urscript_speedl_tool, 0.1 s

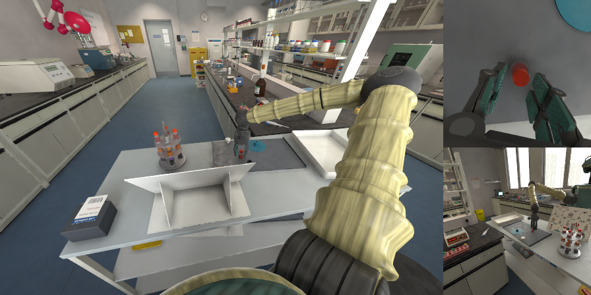R 115 544 699, 2 100 7, 96 0 -29, 41. Base. Head -37 36. Camera 607, 0 59 81, 100 0 0

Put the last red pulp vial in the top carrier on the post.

speedl(in_tool([-0.003, 0.000, 0.035, 0.00, 0.00, 0.00]), a=5)
rq_move(161)
set_base([0.000, 0.000, 0.00])
set_head([0.00, 0.00])
